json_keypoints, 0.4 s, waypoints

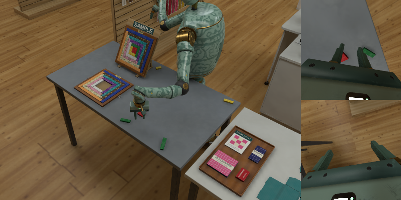R 492 -516 154, 33 -19 -93, -43 -90 3, 110. L 219 680 78, 4 -8 -100, 92 39 1, 38. Base. Camera -217 1814 1313, 23 -71 -67, -95 -31 0
{"right": {"points": [452.4, -493.6, 265.5, 519.5, -457.2, 152.3, 464.2, -574.8, 156.4]}, "left": {"points": [214.5, 688.9, 197.4, 246.2, 691.0, 78.0, 192.5, 668.3, 77.6]}, "base": [0.0, 0.0, 0.000]}

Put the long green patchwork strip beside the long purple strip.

{"right": {"points": [452.5, -493.4, 265.5, 519.6, -457.1, 152.3, 464.2, -574.7, 156.5]}, "left": {"points": [90.3, 752.4, 195.2, 119.4, 754.5, 75.2, 61.6, 747.1, 75.2]}}
